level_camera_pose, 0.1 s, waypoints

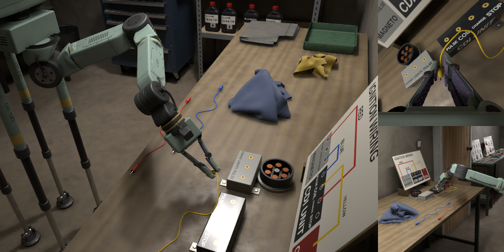R 29 627 677, 60 72 -34, -77 40 -50, 11. Base. Camera 712, -3 58 81, 100 5 0
R507657419560572466423540450011 B500500500

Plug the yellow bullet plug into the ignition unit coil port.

R506653408583547469450535421000
